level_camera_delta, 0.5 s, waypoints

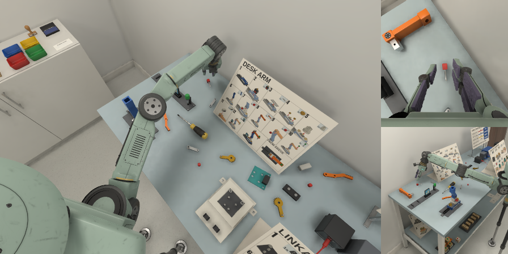R 63 707 752, -5 91 42, 99 0 12, 36. Base. Camera 795, -5 86 50, 100 5 0

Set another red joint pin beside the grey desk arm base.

R501561505501491500500
